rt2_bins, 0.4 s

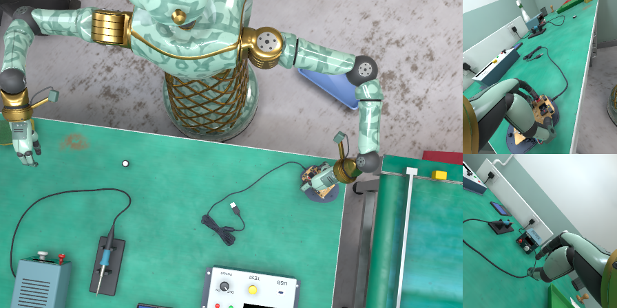R 398 -331 903, 40 5 -92, 91 11 40, 10, tips 12 23 105, 13 56 105, 5 37 62. L 336 360 762, -18 -19 -97, -79 61 3, 28, tips 15 -12 92, 14 -68 92, 5 -38 53. Camera 443 167 2066, -10 -2 -99, -14 99 -1

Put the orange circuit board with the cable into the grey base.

0 128 128 128 128 128 128 221 128 128 128 128 128 128 128 128 128 128 128 125 129 127 128 213 128 128 128 128 128 128 128 128 128
